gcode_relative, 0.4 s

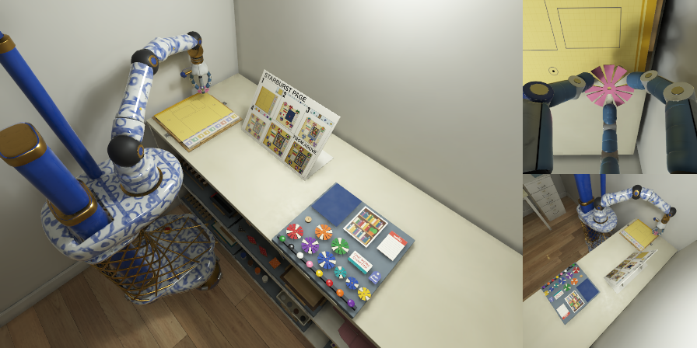R 588 327 76, 1 0 -100, 51 86 0, 42, tips 0 -29 146, 26 15 147, -25 14 146. Base. Camera -63 -812 983, 42 45 -79, 73 -68 0

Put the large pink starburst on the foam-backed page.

G91 G1 X-2.6 Y13.4 Z-30.9 A0.6 B0.3 C0.0 S27.1
